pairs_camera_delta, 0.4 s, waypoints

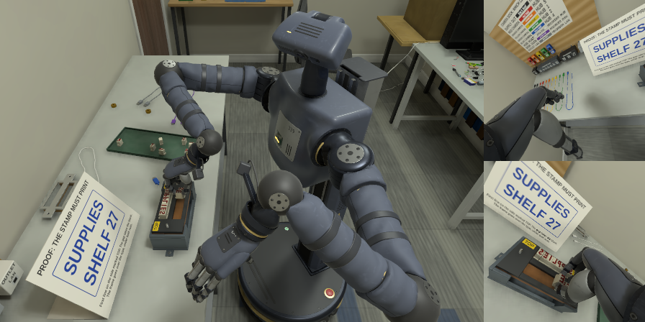R -200 95 1005, -3 73 68, -100 -6 2, 7, tips 16 31 124, 16 61 126, 7 45 62, -10 42 56, -22 42 51. L -40 214 620, 0 74 67, 91 -28 30, 96, tips 15 12 123, 21 -106 124, 4 -106 125, -12 -107 122, -28 -104 102. Base. Camera 1690, 0 -74 -67

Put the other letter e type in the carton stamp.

R: position x=+0 y=+12 z=+13 rotation rx=-0.1 ry=+0.0 rz=-0.1 grip=-7 thumb thumb_x=+2 thumb_y=+13 thumb_z=-4 index index_x=+2 index_y=-14 index_z=-4 middle middle_x=+0 middle_y=+0 middle_z=+1 ring ring_x=+0 ring_y=-1 ring_z=+0 little little_x=+0 little_y=+0 little_z=+1 | L: position x=+0 y=+0 z=+0 | base forward=+0 left=+0 turn_left=+0.0
